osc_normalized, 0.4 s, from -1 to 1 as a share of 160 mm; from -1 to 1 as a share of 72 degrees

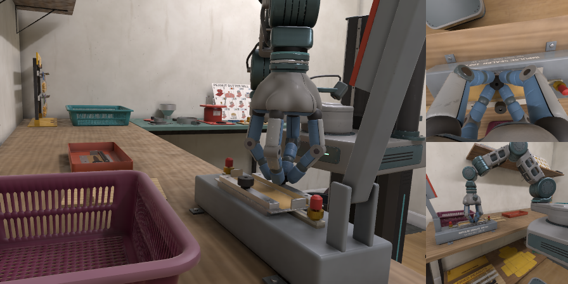R 469 254 99, 0 0 -100, 87 48 0, 18, tips 0 -19 156, 18 0 156, 0 18 157, -18 0 157. Camera 871 663 230, -54 -83 -15, -84 54 3

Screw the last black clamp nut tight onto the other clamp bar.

[0.000, 0.000, 0.000, -0.002, 0.005, -0.652, 0.97, 0.000, 0.000, 0.000, 0.000, 0.000, 0.000, 0.000, 0.000, 0.000, 0.000, 0.000, 0.000]
